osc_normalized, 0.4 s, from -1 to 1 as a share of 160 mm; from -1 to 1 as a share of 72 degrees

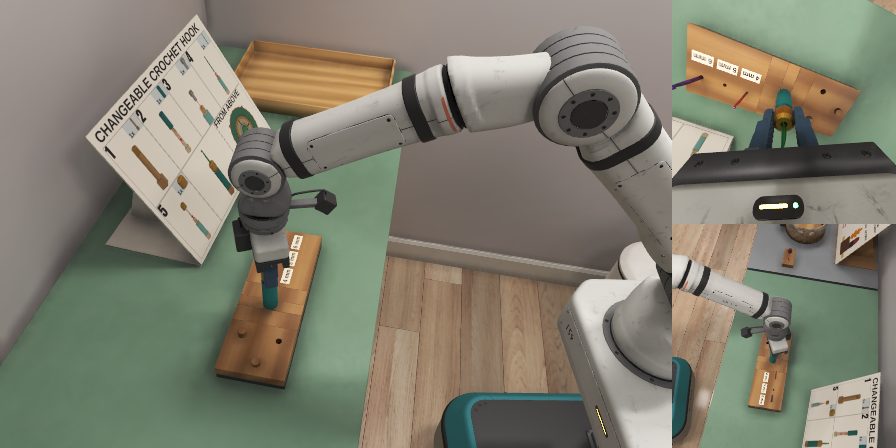R 684 -72 920, 0 0 -100, -25 97 0, 24. Camera 620 448 1590, -5 -68 -73, -100 1 5

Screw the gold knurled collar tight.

[0.000, 0.000, 0.000, -0.004, -0.001, -0.664, 1.00]
